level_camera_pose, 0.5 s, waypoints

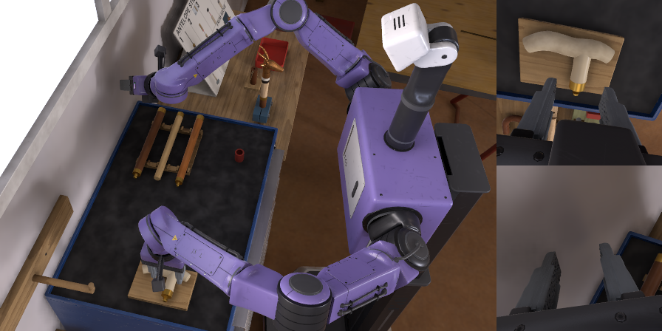R -261 1036 1050, -60 57 56, 80 38 46, 46. L -124 1141 536, -1 100 0, 98 1 -22, 52. Base. Camera 1237, 5 80 60, 100 -6 0
R435759512440557556580538546046 L469785384499600500598501478052 B500500500

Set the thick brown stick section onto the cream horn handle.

R447789522512577563598500482046 L469787384500600500598500478052
